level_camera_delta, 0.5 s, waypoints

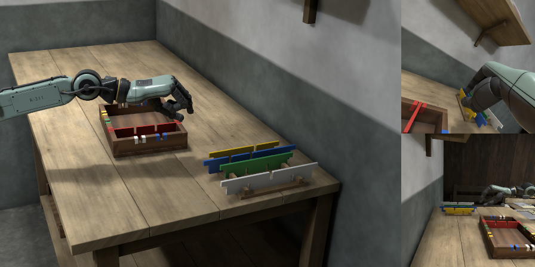R -32 537 1235, 63 76 15, 77 -64 1, 3, tips 19 40 148, 21 73 150, 8 52 89, -14 48 80. Base. Camera 662, 1 44 90, 100 -3 0

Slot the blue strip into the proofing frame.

R541500471462448487500t500500500i500500500m500500499r500501500 B500500500
